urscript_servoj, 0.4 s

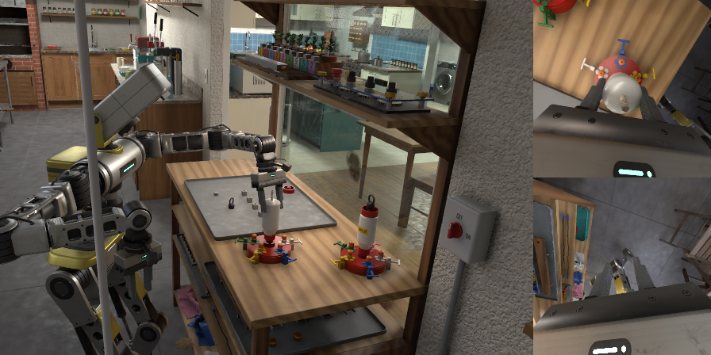R joints 100 93 -96 130 -88 93 -113, 297 -362 102, 0 0 -100, -50 -87 0, 37. L joints 96 23 -83 72 -89 83 3, 573 77 176, 20 -22 -96, -72 -69 0, 56. Torso joints 420. Base. Camera 736 -1314 796, -12 93 -35, 99 15 5
servoj([1.7508, 1.6158, -1.6798, 2.2674, -1.5315, 1.6303, -1.9653]) # right
rq_move(170) # right
servoj([1.6673, 0.4064, -1.4479, 1.2511, -1.5479, 1.4509, 0.0463]) # left
rq_move(124) # left
set_torso([0.420])
set_base([0.000, 0.000, 0.0000])

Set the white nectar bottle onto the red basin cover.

servoj([1.7505, 1.6126, -1.6799, 2.2650, -1.5310, 1.6307, -1.9646]) # right
servoj([1.6493, 0.4042, -1.4390, 1.2275, -1.5296, 1.4487, -0.0811]) # left
rq_move(138) # left
set_base([0.000, 0.000, 0.0004])
